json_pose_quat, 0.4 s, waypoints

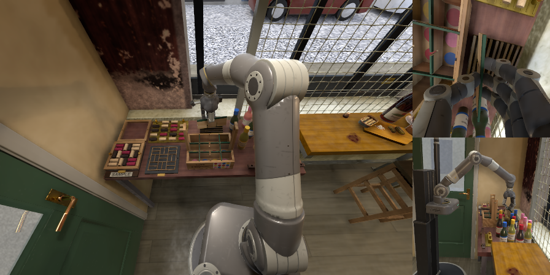R 628 266 1018, 3 1 -100, 93 37 3, 0, tips 0 -11 175, 30 10 178, 0 9 178, -30 9 178. Base. Camera 13 170 1664, 59 11 -80, 18 -98 0
{"arm": {"position": [0.628, 0.266, 1.018], "rotation": [0.011, 0.560, 0.828, 0.011], "gripper": 0.000, "thumb": [0.000, -0.011, 0.175], "index": [0.030, 0.010, 0.178], "middle": [0.000, 0.009, 0.178], "ring": [-0.030, 0.009, 0.178]}, "base": [0.000, 0.000, 0.000]}

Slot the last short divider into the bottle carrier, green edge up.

{"arm": {"position": [0.570, 0.255, 1.052], "rotation": [0.017, 0.340, 0.940, 0.022], "gripper": 0.001, "thumb": [0.000, 0.022, 0.154], "index": [0.030, -0.010, 0.169], "middle": [0.000, -0.008, 0.169], "ring": [-0.030, -0.011, 0.168]}}
